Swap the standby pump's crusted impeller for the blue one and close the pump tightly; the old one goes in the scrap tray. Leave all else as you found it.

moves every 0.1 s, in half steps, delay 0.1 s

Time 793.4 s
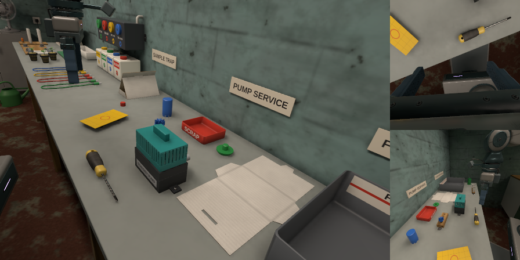C528 R432539387500600500534500406110e367469329

hold
B505500500
B518500500
B530500500
B533500500
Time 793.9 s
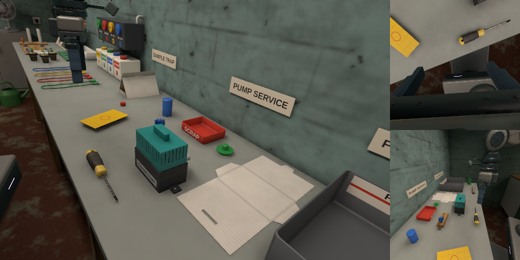C528 R438539389500600500534500406110e373469331

B524500500
hold
hold
hold
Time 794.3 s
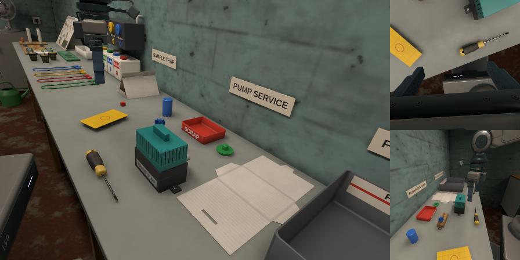C528 R444539392500600500534500406110e379469334

hold
hold
hold
R525512489500522500490
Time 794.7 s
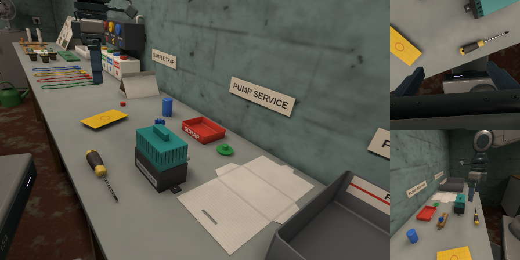C528 R444539391500600500534500406110e378469333

R553524477500546500474
R575534467500564500500
R583538465500572500486
R587540463500576500500
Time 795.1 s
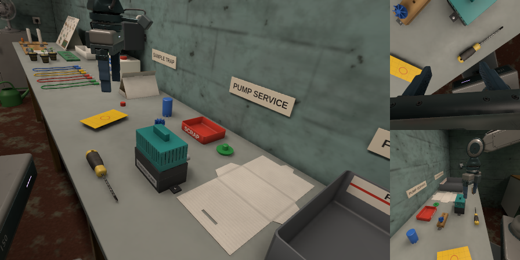C528 R458546386500600500493500400070e386470338

R589540462500576500484
R588540461500576500500
R587538463501576498490
R577534466499568497500
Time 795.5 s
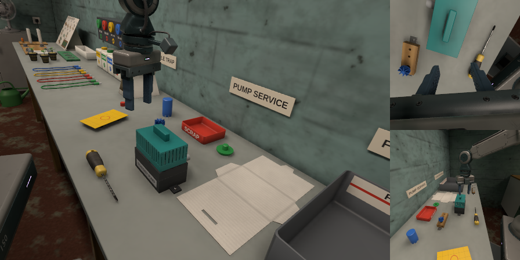C528 R477554378500600500440500420044e399472343

R562528474498554499500
R535516483500530500500
R513506494501510498500
hold
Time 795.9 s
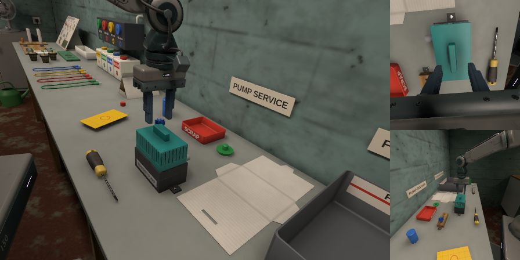C528 R485558374500600500422500438044e406474345

R497498501500500500500
hold
R500500500
R502504501
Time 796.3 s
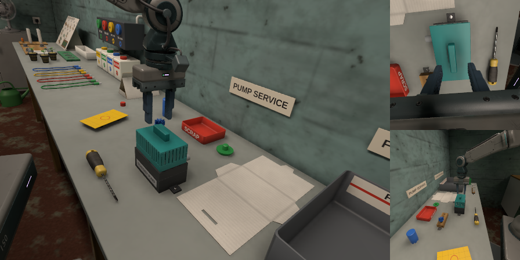C528 R485558374500600500422500438044e406474345

R507516495
R513530489
R511538493
R505538499
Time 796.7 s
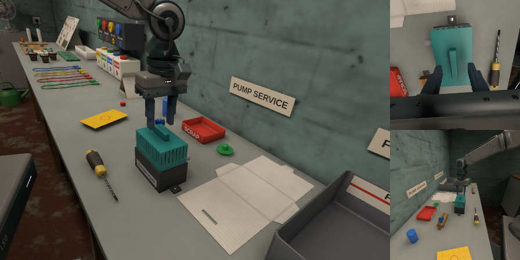C528 R487564373500600500422500438044e409475346

R500524500
R498510499
hold
hold
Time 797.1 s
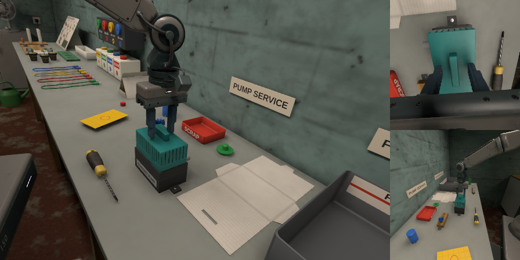C528 R487567373500600500422500438044e410475346

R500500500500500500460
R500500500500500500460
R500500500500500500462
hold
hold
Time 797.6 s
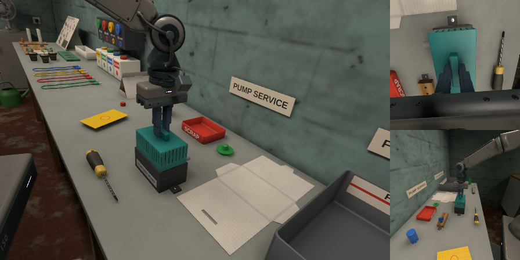C528 R487567373500600500422500438013e410475346

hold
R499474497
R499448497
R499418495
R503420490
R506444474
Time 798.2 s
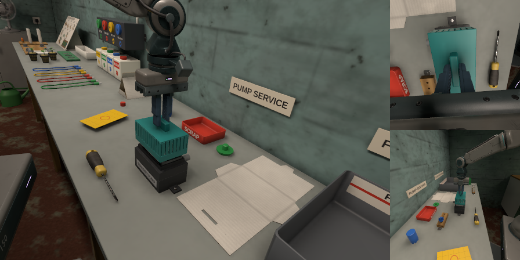C528 R487555372500600500422500438014e406474344

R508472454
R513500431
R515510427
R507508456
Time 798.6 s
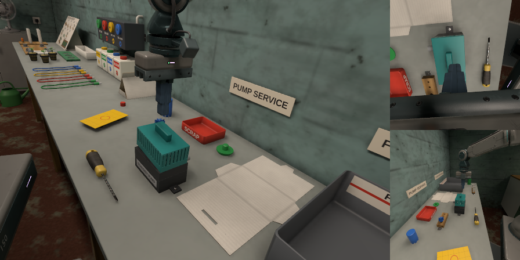C528 R489551361500600500422500438000e406473341

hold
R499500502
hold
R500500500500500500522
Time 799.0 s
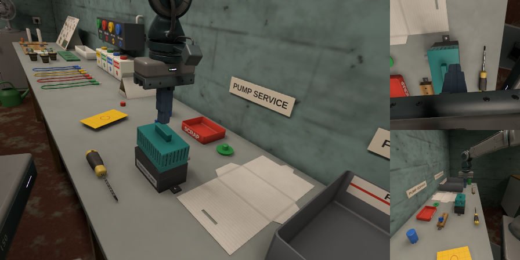C528 R490551357500600500422500438000e406473341

R496506519
R491516548500500500531
R488524567
R488526572
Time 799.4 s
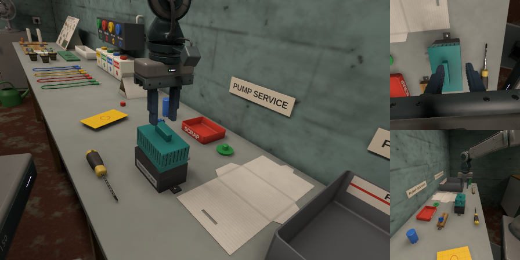C528 R489553364500600500422500438044e406474343

R492520553500502500500
hold
R498502503
hold
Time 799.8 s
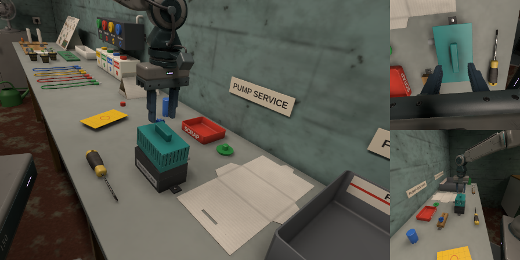C528 R487557373500600500421500439044e407474345

R500500500
R501514498
R501536494
R503550495
